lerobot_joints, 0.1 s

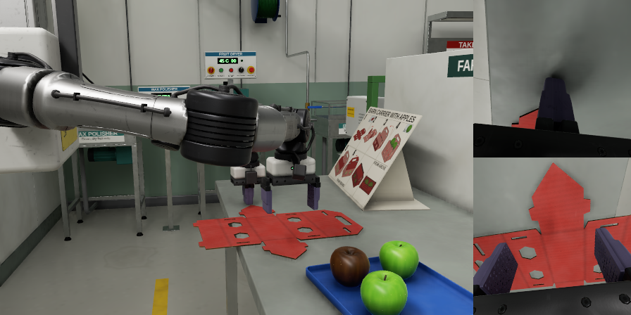R joints 81 37 -89 93 82 -86 -33, 557 -180 945, 0 0 -100, -100 1 0, 94. L joints 60 31 -72 90 65 -92 -36, 548 150 866, 0 0 -100, 100 -1 0, 0. Torso joints 342. Base. Camera 247 -994 1209, 22 96 -18, 97 -23 -2
{"right_j1.pos": 80.6, "right_j2.pos": 36.9, "right_j3.pos": -89.4, "right_j4.pos": 93.5, "right_j5.pos": 82.3, "right_j6.pos": -85.5, "right_j7.pos": -32.5, "right_grip.pos": 100, "left_j1.pos": 60.5, "left_j2.pos": 30.7, "left_j3.pos": -71.9, "left_j4.pos": 90.1, "left_j5.pos": 64.9, "left_j6.pos": -91.9, "left_j7.pos": -35.7, "left_grip.pos": 0, "t1.pos": 341.9, "forward.pos": 0.0, "left.pos": 0.0, "turn_left.pos": 0.0}

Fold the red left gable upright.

{"right_j1.pos": 80.7, "right_j2.pos": 36.9, "right_j3.pos": -89.4, "right_j4.pos": 93.5, "right_j5.pos": 82.3, "right_j6.pos": -85.5, "right_j7.pos": -32.5, "right_grip.pos": 100, "left_j1.pos": 61.1, "left_j2.pos": 30.9, "left_j3.pos": -71.6, "left_j4.pos": 90.7, "left_j5.pos": 65.5, "left_j6.pos": -92.8, "left_j7.pos": -35.4, "left_grip.pos": 43, "t1.pos": 341.9, "forward.pos": 0.0, "left.pos": 0.0, "turn_left.pos": 0.0}
